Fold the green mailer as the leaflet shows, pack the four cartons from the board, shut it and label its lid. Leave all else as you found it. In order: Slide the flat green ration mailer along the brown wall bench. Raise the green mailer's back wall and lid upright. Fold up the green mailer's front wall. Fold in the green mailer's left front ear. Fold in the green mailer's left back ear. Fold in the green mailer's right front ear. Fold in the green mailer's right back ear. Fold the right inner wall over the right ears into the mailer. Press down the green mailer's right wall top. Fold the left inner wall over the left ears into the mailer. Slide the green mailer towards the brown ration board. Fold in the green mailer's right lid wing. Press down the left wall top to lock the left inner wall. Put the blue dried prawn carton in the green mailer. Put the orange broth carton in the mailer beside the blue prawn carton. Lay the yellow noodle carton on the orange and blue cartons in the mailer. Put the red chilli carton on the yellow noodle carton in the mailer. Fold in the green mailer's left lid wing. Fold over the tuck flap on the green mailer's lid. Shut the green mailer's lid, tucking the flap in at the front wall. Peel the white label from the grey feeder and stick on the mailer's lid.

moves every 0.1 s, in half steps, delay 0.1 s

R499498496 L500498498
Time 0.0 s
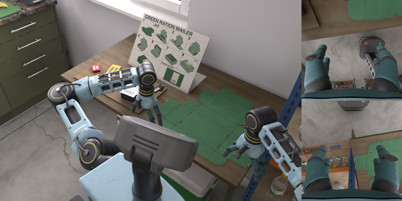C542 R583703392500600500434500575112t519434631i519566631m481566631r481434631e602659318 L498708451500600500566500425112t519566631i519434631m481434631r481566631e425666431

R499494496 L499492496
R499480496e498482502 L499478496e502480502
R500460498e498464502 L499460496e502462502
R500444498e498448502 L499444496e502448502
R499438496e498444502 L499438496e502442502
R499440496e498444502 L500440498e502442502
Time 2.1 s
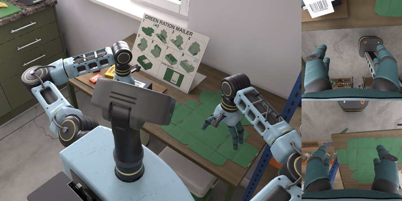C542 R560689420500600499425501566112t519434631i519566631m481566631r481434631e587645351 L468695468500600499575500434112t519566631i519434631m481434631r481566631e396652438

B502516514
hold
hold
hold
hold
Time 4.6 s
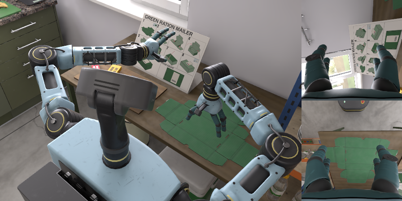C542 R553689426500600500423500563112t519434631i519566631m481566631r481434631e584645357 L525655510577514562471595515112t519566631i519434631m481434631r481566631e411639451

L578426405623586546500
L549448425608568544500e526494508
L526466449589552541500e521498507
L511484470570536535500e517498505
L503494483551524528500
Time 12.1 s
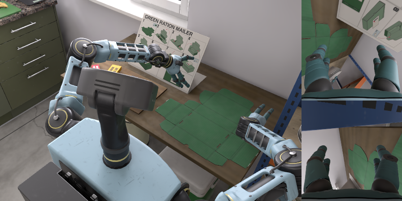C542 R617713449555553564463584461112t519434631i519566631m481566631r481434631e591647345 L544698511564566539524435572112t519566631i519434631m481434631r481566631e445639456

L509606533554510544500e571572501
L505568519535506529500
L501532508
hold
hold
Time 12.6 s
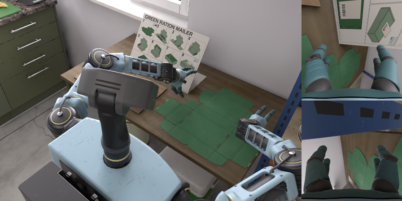C542 R618713448557553563464585461112t519434631i519566631m481566631r481434631e591647346 L545715517550567554545426550112t519566631i519434631m481434631r481566631e454648456

hold
hold
hold
R500500500
L498498498
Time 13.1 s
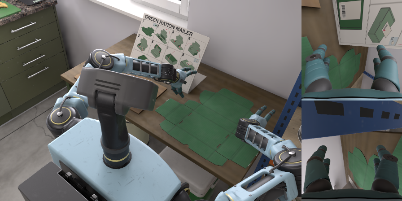C542 R618713448557553563464585461112t519434631i519566631m481566631r481434631e591647346 L545715517550567555545426550112t519566631i519434631m481434631r481566631e454648456

hold
hold
hold
R499518496500500498500 L499518496502502500500e502524502
R501534494 L502534498e506538501
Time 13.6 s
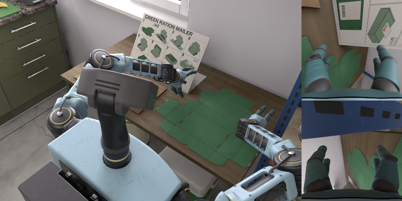C542 R618714448557553563464585461112t519434631i519566631m481566631r481434631e591648346 L545715517550567555545426550112t519566631i519434631m481434631r481566631e454648456

R501542494500502498500 L502542498
R499536496 L501538496
R487528496 L500528486
R477518494500500500500 L500518472500500502500
R471510484496496503500 L494512462495500507500
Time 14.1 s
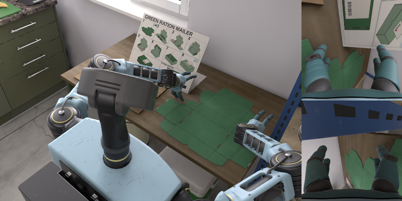C542 R617721448558553562465585461112t519434631i519566631m481566631r481434631e590652347 L546723517550567555545426549112t519566631i519434631m481434631r481566631e454654457

R476504473495492505500 L489508457488500512500
R477504459491486507500 L484510452480498517500
R478506449489482510500e522494448 L481514444475498522500m500496499
R477506443487480510500m500504499e526502431 L478516437472498527500m500494498
R476504439486478512500i500503499m500506498e524506431 L477516431470498529500i500497499
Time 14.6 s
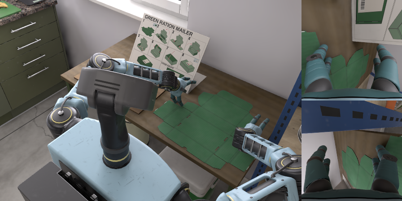C542 R612722441551558564465581454112t519434631i519564632m481562633r481434631e594651339 L544725508543577548551436557112t519566631i519436632m481439633r481566631e454651457

R474504439485478510500m500507497e520504432 L477518431470498529500m500491497
R475504441485478510500i500504498m500509496e516504435 L477518433470498527500i500496499m500491496
R475504447487480508500i500504498m500509496 L478518439473498524500i500497499m500490496
R479504455489484506500m500509496 L479516447477498520500i500499499m500489495
R485504470493490505500m500509496 L486510464484500513500i500501500
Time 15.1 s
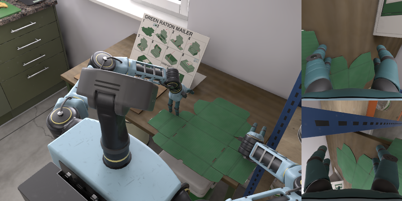C542 R607723430537567564467574442112t519434631i519566631m481563632r481434631e597651326 L539728495526591531560459569112t519566631i519433631m481437632r481566631e456650456

Ri500503499 L491506479m500490495
L496502490496500503500m500491496
Rm500506498 L497502496
Lm500495498
R498502498500500500500 Lm500497499
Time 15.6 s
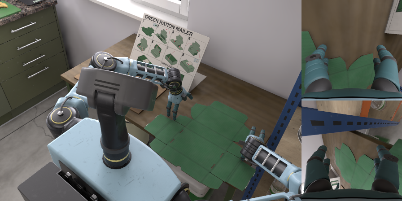C542 R606723427534570563468572438112t519434631i519566631m481566631r481434631e598650325 L538729491522594526562466571112t519566631i519434631m481430629r481566631e457650456

R497502492 L497500494
R493502483 L496500486m500498499
R490502477500502500500 L495500483502502500500m500498499
R490502475 L495500479m500498499
R493492479 L496492485
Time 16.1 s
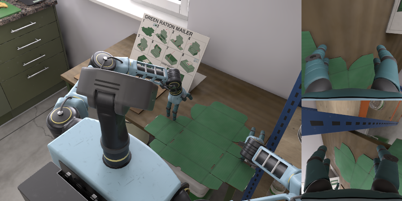C542 R605723425534570563467572438112t519434631i519566631m481566631r481434631e598650322 L537729490522594526562466570112t519566631i519434631m481433630r481566631e456649456

R500476486 L497474494m500497499
R482472487493504505500t500512500i500488501m500489500r500512500 L501466504489490496500t500488500i500512500m500512500r500488500
R440484477478508516500i500486501m500485501e494466523 L505472507466468489500m500514501
R398504468464512526500t500511499i500487500r500511499 L507484509447450484500t500489500i500512500m500514501r500489500
R372516461452514532500t500508499i500489499m500488500r500510499 L510494511434438480500t500489499i500511499m500512500r500490499
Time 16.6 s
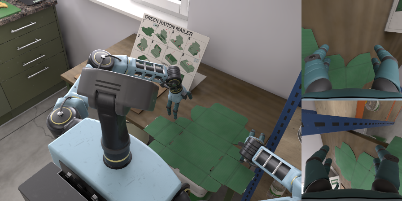C542 R600721421532575558462566435097t519445631i519558632m481558631r481444632e598646322 L538725489523595519554471579096t519556631i519443631m481442631r481556632e455650456

R364522457449514534500t500505500i500496500m500495500r500504500 L512496510430436479500t500489500i500511500m500512500r500489500
R361524455447514537500t500504500i500495500m500495500r500504500 L511498508428434477500t500489500i500512500m500512500r500489500
R361524455449514536500t500503501i500496501r500504501e480488576 L511496508430434477500t500495500i500505500m500511500r500490500
R361524455447516539500t500506501i500490501m500491501r500510501 L511498506430432479500t500495500i500505500m500505500r500496500
R365524463451514536500t500501500i500499500m500498500r500501500 L509498505441444483500t500500499i500501500m500501500r500501500
